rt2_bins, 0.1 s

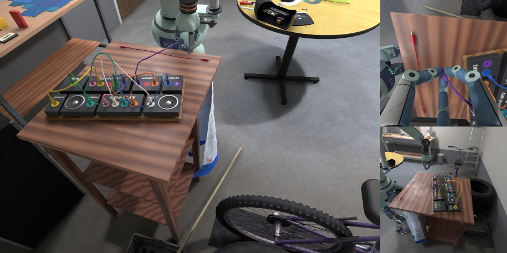R 382 209 985, -2 -5 -100, 87 -48 1, 7, tips 0 -12 145, 9 5 145, -10 5 145. Base. Camera 1146 456 1478, -60 -21 -77, -27 96 -5

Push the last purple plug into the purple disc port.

0 146 126 130 122 117 118 255 128 128 128 128 128 128 128 128 128 128 128 128
